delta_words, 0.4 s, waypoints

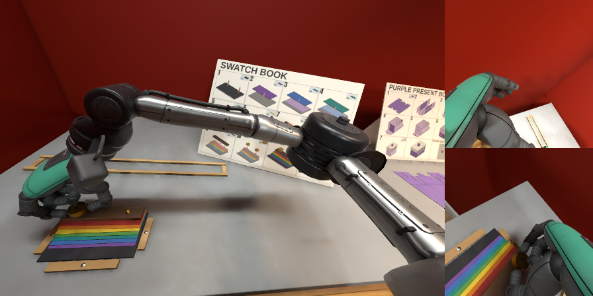R -222 282 152, 1 100 1, -93 1 -36, 16, tips 17 25 106, 17 69 108, 6 43 74, -10 40 66, -21 39 59. L -335 -81 -135, 20 36 91, 98 -10 -18, 96, tips 15 12 123, 21 -106 124, 4 -106 125, -13 -107 122, -28 -104 102. Base. Head -20 14. Camera 305, 7 57 82, 99 -13 0

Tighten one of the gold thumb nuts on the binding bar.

R left 2 near 4 tipnear 1 ccw 49 tipright 1 open 1t500500500i500500500m500500499r500500500l500500500 L right 0 B500500500 E501500
